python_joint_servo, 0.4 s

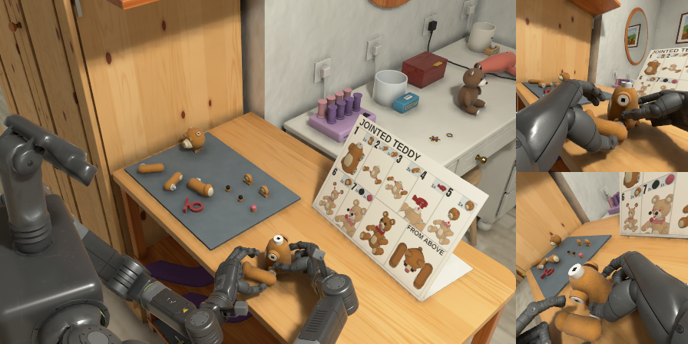R joints 64 25 -61 64 126 -52 -4, 551 18 45, -48 77 -42, 84 54 2, 29, tips 15 17 124, 16 77 126, 6 45 63, -10 43 56, -22 42 51. L joints 35 -3 -70 93 -68 -112 118, 475 16 43, 88 15 -46, -15 -81 -57, 65, tips 15 -7 124, 24 -87 125, 6 -87 125, -10 -40 66, -22 -39 59. Torso joints 212. Base. Camera 27 -764 1028, 40 69 -61, 86 -51 -1
right.servo_j([1.110, 0.442, -1.069, 1.120, 2.201, -0.912, -0.068])
right.gripper.move(0.029)
right.move_thumb(0.015, 0.017, 0.124)
right.move_index(0.016, 0.077, 0.126)
right.move_middle(0.006, 0.045, 0.063)
right.move_ring(-0.010, 0.043, 0.056)
right.move_little(-0.022, 0.042, 0.051)
left.servo_j([0.611, -0.054, -1.227, 1.620, -1.191, -1.959, 2.054])
left.gripper.move(0.065)
left.move_thumb(0.015, -0.007, 0.124)
left.move_index(0.024, -0.087, 0.125)
left.move_middle(0.006, -0.087, 0.125)
left.move_ring(-0.010, -0.040, 0.066)
left.move_little(-0.022, -0.039, 0.059)
torso.move(0.212)
base.move(0.000, 0.000, 0.000)

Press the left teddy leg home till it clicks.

right.servo_j([1.089, 0.447, -1.064, 1.123, 2.203, -0.911, -0.087])
right.gripper.move(0.013)
right.move_thumb(0.016, 0.046, 0.117)
right.move_index(0.018, 0.052, 0.120)
right.move_little(-0.021, 0.041, 0.051)
left.servo_j([0.598, -0.051, -1.189, 1.617, -1.201, -1.918, 2.049])
left.move_ring(-0.010, -0.040, 0.065)
left.move_little(-0.021, -0.039, 0.059)
